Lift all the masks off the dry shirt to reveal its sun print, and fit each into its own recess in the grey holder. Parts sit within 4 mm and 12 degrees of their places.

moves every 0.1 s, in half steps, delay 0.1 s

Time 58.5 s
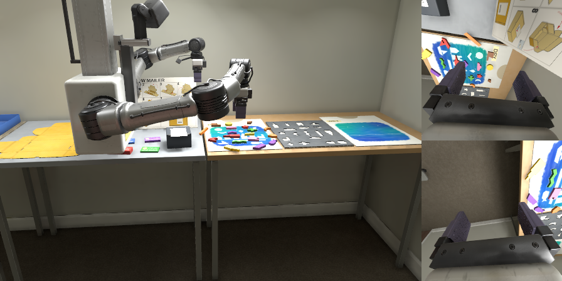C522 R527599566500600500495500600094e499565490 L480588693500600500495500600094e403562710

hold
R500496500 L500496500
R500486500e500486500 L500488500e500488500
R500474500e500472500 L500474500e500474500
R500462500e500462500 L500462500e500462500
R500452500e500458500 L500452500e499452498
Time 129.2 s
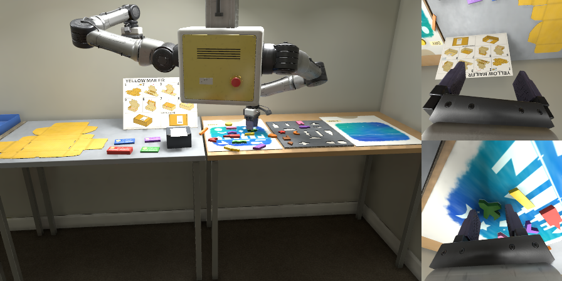C522 R554650672500600500450500413050e622572641 L399548681500600500401500517094e365522610

R500510500
R501520502500498500500
R500520500
R500514500
R500508500
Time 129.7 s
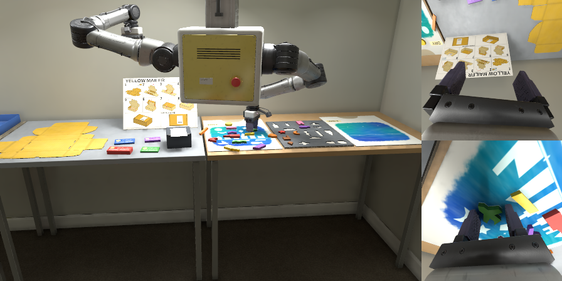C522 R554653672500600500451500413050e621574641 L399548681500600500401500517094e365522610

hold
hold
R500500500500500500486
hold
hold
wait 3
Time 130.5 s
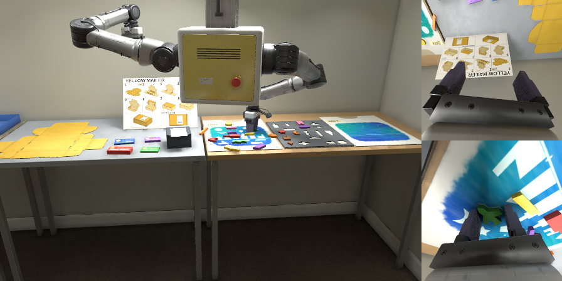C522 R554654672500600500451500413040e621574641 L399548681500600500401500517094e365522610

hold
hold
R500500500500500500496
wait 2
R500484500500500500504e504486502
R503468498e510478501
R517458490e525472492
R534462475e540474478
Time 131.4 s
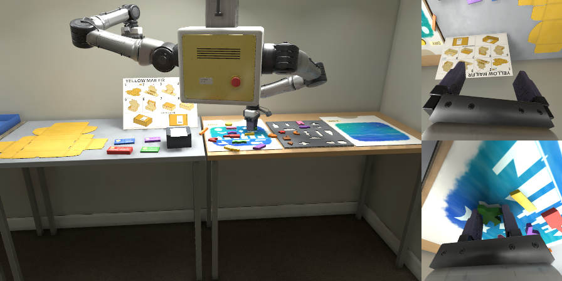C522 R554649672500600500451500413040e624571641 L399548681500600500401500517094e365522610

R556468457e559470462
R573476442
R585486435
R588494433
R587500431
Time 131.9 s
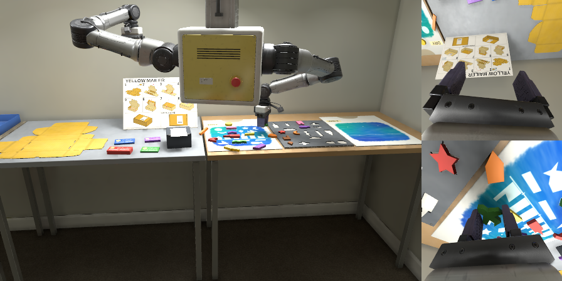C522 R569643661500600500451500413040e638565630 L399548681500600500401500517094e365522610

R587500431
R588500433
R590500432e554474400
R590502432e549470396
R586502434
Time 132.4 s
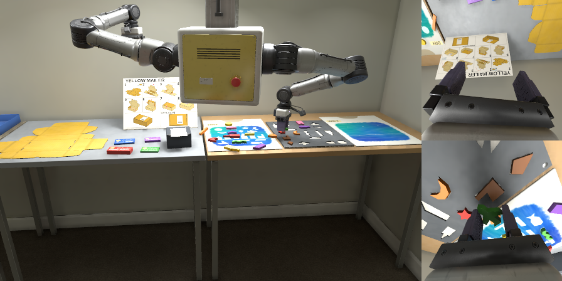C522 R594642641500600500451500413040e657559599 L399548681500600500401500517094e365522610

R579506438
R571510443
R552516459
R534520475
R515524491
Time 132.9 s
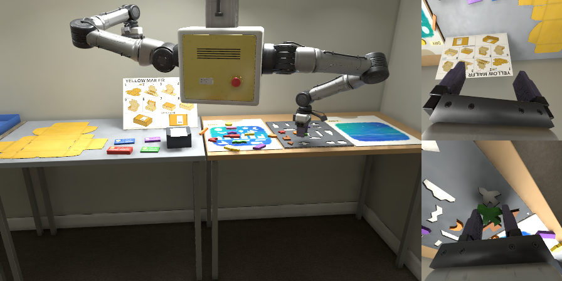C522 R611645628500600500451500413040e662555580 L399548681500600500401500517094e365522610

R505524497
R500518500
R500512500
hold
hold
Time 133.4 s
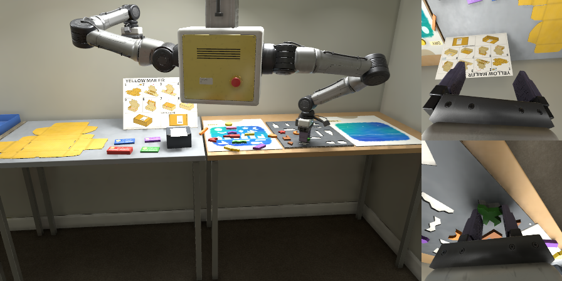C522 R613650626500600500451500413040e662557580 L399548681500600500401500517094e365522610

hold
R500508500
R501514502500502500500
R500514500
R500512500
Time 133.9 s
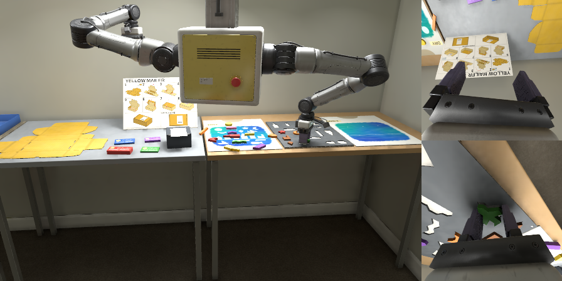C522 R613652626500600500450500413040e661558581 L399548681500600500401500517094e365522610

R500510500
R500508500
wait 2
R500500500500500500510
R500500500500500500507
hold
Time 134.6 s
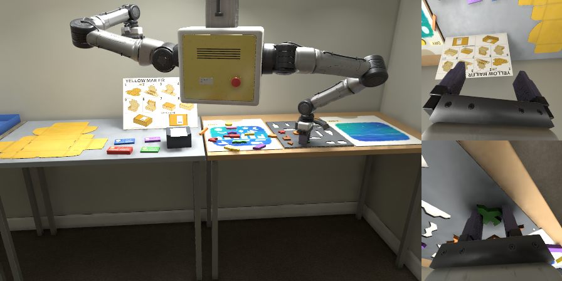C522 R613654626500600500450500413040e661559582 L399548681500600500401500517094e365522610

hold
hold
hold
hold
hold
R500484500
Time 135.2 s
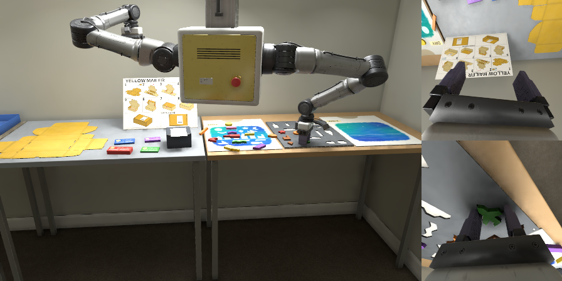C522 R613654626500600500450500413047e661559582 L399548681500600500401500517094e365522610

R498468501500500500494
R487460510
R472462519
R451468534e492500549
R438476544500502500500e485506572
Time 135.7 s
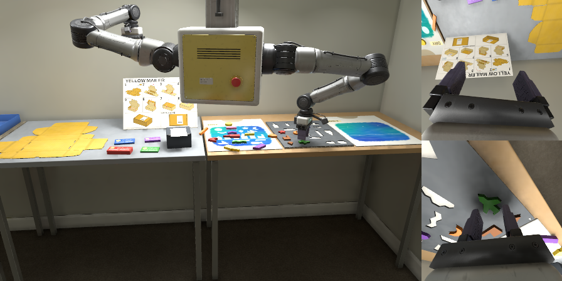C522 R609645629500600500450500413041e661557584 L399548681500600500401500517094e365522610

R429486550e479512585
R426494552e470516593
R424498553500502500500
R424500553
R430504547
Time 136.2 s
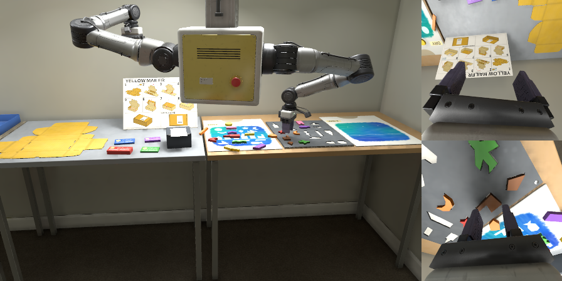C522 R593643641500600500449500414041e655560603 L399548681500600500401500517094e365522610

R439508542501502502500
R456514531
R470518520
R487522510500500500500
R497522502
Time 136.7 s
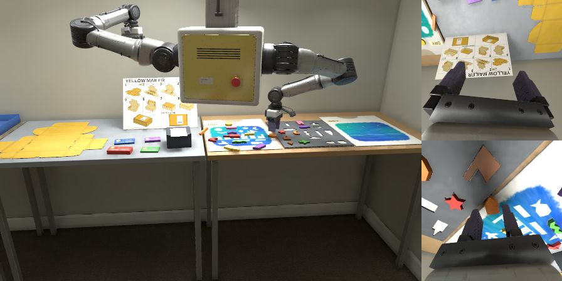C522 R578646651500600500448500415041e645566619 L399548681500600500401500517094e365522610

R502518499
R500512500
R500506500
hold
hold
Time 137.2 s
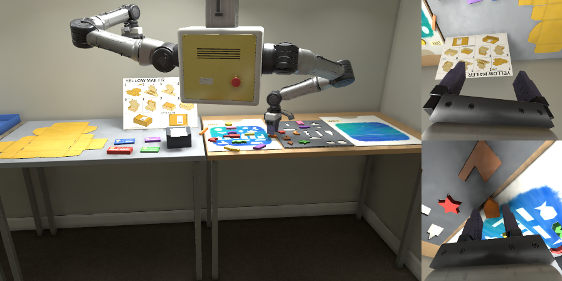C522 R578649651500600500448500415041e645568619 L399548681500600500401500517094e365522610

R500500500
R500502500
R500512500
R500520500
R499520498
R500514500
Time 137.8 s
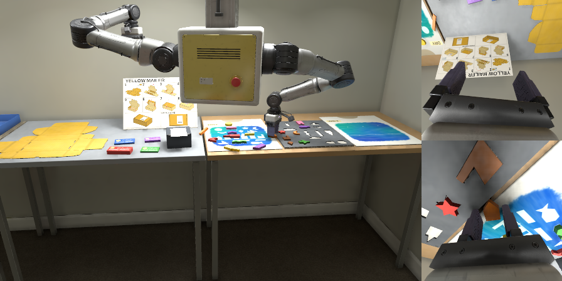C522 R578652651500600500448500415041e644569619 L399548681500600500401500517094e365522610

R500508500
hold
R500500500
R500500500500500500485
hold
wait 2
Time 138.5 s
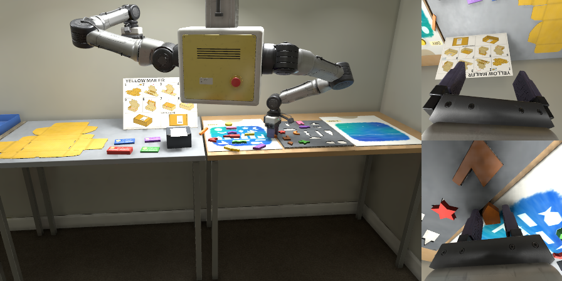C522 R578654651500600500448500415040e644570620 L399548681500600500401500517094e365522610

hold
hold
hold
hold
R500484500500500500504e502486503
R502468499500502500500
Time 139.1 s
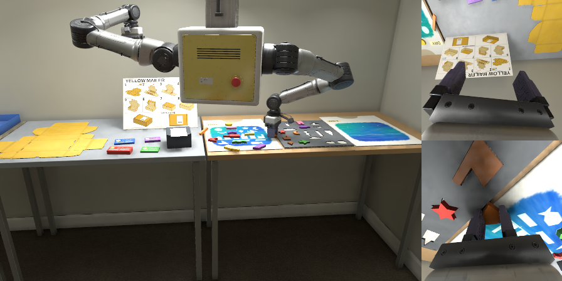C522 R578653651500600500448500415030e644569620 L399548681500600500401500517094e365522610

R509458499500510500500
R516460495500520500500
R524468493500530500500
R533476489500536500500
R538486489500540500500
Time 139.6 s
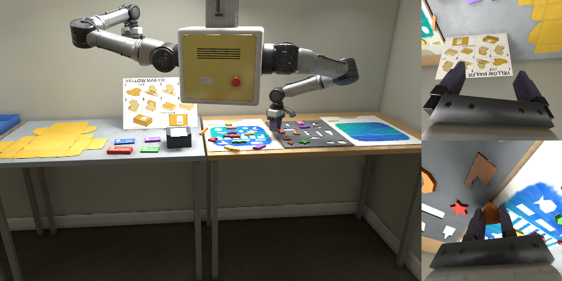C522 R583643649500600500432500427029e649564614 L399548681500600500401500517094e365522610

R539494488500540500500
R539500488500540500500
R539500488500540500500
R541500487500540500500
R541500487500540500500e516488465
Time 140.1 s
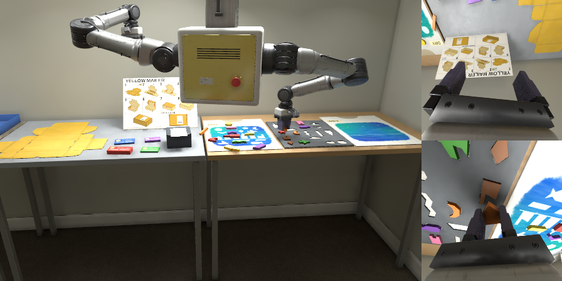C522 R593643646500600500410500456029e655563603 L399548681500600500401500517094e365522610

R539500488500540500500
R539500488500540500500
R539500488500540500500
R541500487500540500500
R540500490500540500500
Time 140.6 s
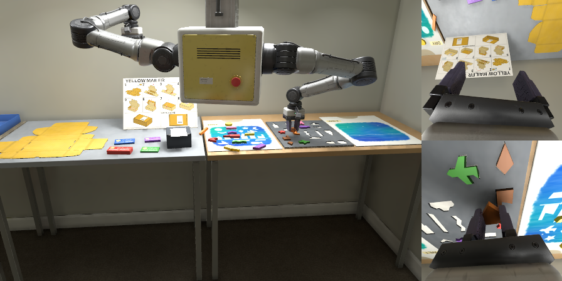C522 R604643643500600500400500491029e658561593 L399548681500600500401500517094e365522610

R539500488500540500500
R539500488500538500500
R541500487500540500500
R539500488500540500500
R539500488500540500500
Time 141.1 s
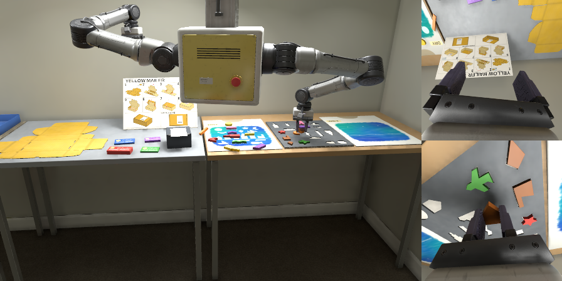C522 R614643640500600500404500528029e661559584 L399548681500600500401500517094e365522610

R539500488500540500500
R541500487500540500500
R539500488500540500500
R539500488500538500500
R539500488500538500500
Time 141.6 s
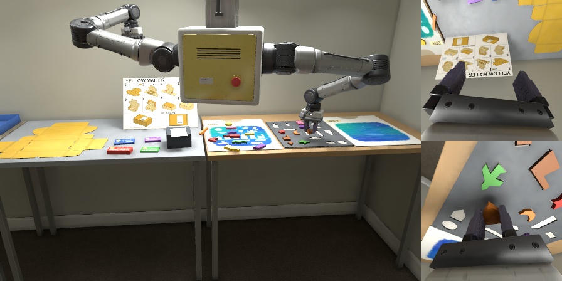C522 R625643636500600500420500560029e662556576 L399548681500600500401500517094e365522610

R541500487500540500500
R541500487500540500500
R539500488500540500500
R539500488499540498500
R539500488499540498500
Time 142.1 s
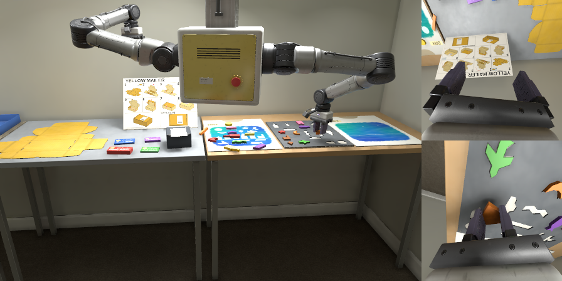C522 R635643633500600500447500585029e663554569 L399548681500600500401500517094e365522610

R539500488500540500500
R539502488500540500500
R538506489500540500500
R534510491500538500500
R524514493500532500500
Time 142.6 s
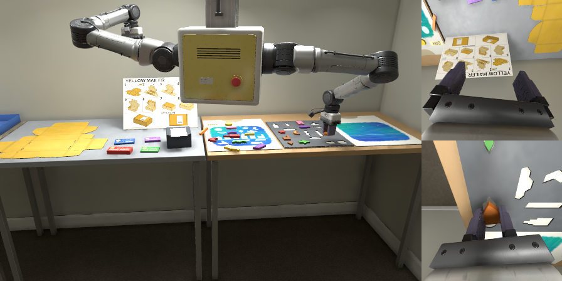C522 R645644630500600500480500598029e663552564 L399548681500600500401500517094e365522610

R516520495500522500500
R505524497500512500500
R502524499
R500518500
R500512500
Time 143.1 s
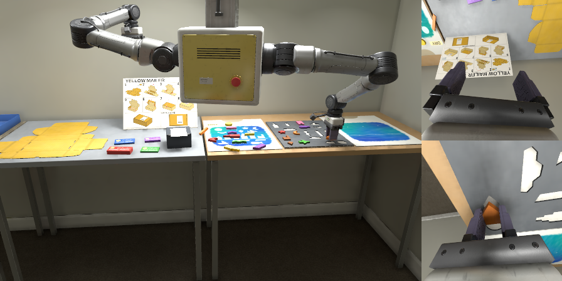C522 R647649629500600500491500600029e663554566 L399548681500600500401500517094e365522610

R500506500
hold
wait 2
R498506501500502500500
R498514501
R500516500
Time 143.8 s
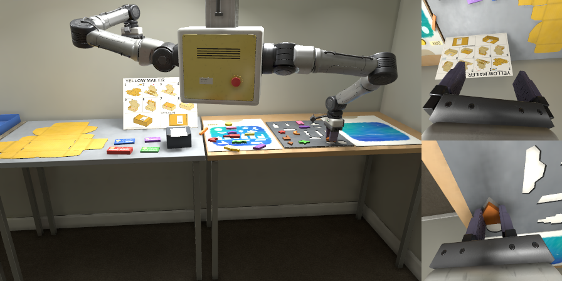C522 R647651629500600500492500600029e663555567 L399548681500600500401500517094e365522610

R502512499
R502508499
R500508500
hold
hold
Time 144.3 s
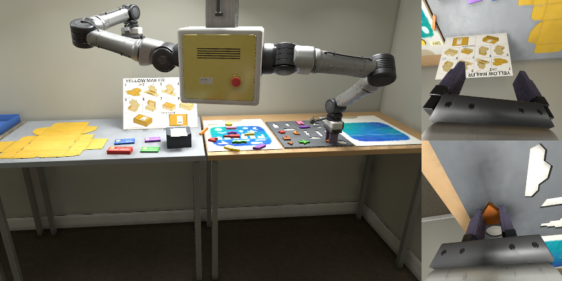C522 R647654629500600500492500600029e662555568 L399548681500600500401500517094e365522610

hold
R500500500500500500510
R500500500500500500507
hold
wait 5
R500484500
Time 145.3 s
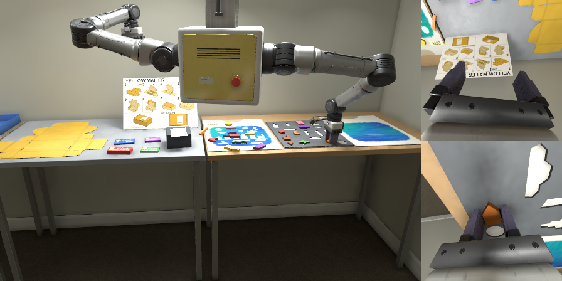C522 R647654629500600500492500600036e662555568 L399548681500600500401500517094e365522610

R496468500
R479458496500496500500
R455460492500490500500
R427468488500482500500
R406478484500478500500
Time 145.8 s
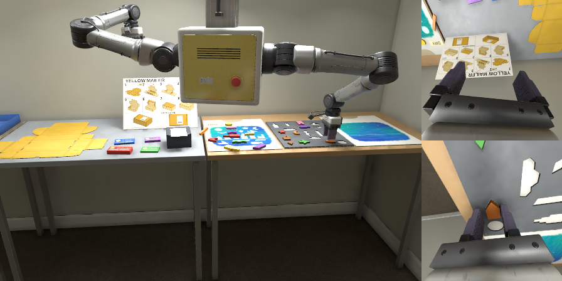C522 R643646629500600500488500599036e663553565 L399548681500600500401500517094e365522610

R393486481500476500500e501506521
R387492479500478500500e499514533
R385498480500478500500e498520548
R383502477498478501500
R383500480498476501500
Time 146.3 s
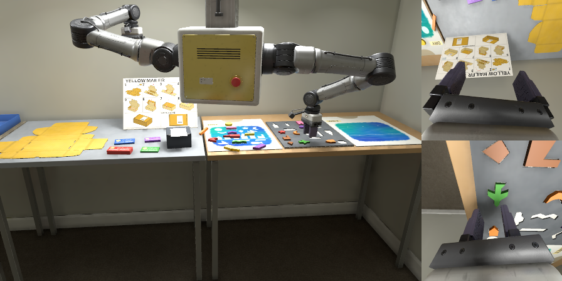C522 R613643623501600500467500594036e662557574 L399548681500600500401500517094e365522610

R384500479498476501500
R385500480501476502500
R384500479501478502500
R384502479500478500500e451568602
R385502480500478500500e438570607
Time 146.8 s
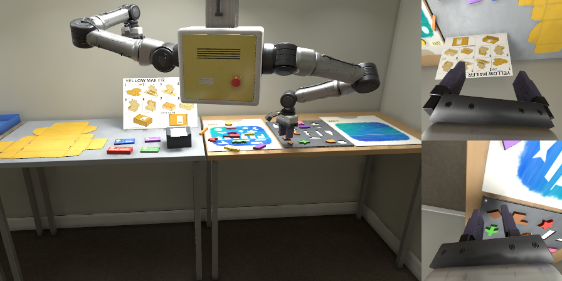C522 R582643618500600500448500585036e654572597 L399548681500600500401500517094e365522610

R392504483500476500500e430568601
R405508482498478501500e428564583
R431514486498482501500e442550558
R457518491500486500500e460534534
R481522495
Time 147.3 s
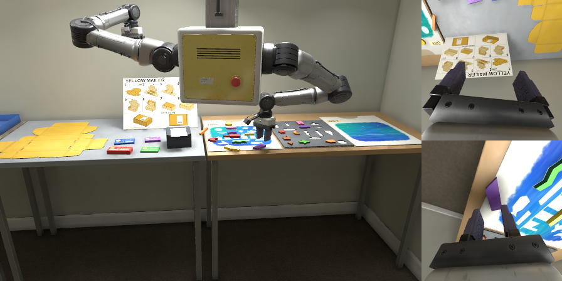C522 R559644614500600500434500575036e640585615 L399548681500600500401500517094e365522610

R495524499
R500520500
R501512502
hold
hold
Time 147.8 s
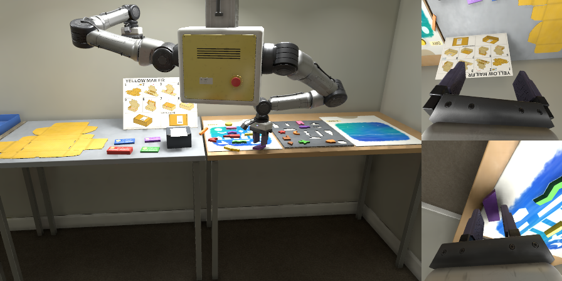C522 R557650614500600500431500573036e637589616 L399548681500600500401500517094e365522610

hold
R500510500
R500520500
R499522498
R497514499
R498506501
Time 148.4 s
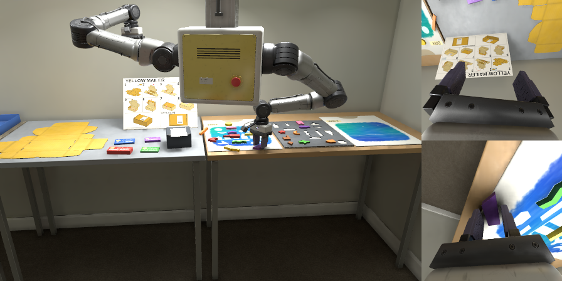C522 R557653613500600500432500573036e637591615 L399548681500600500401500517094e365522610

hold
hold
R500500500500500500485
hold
R500500500
hold
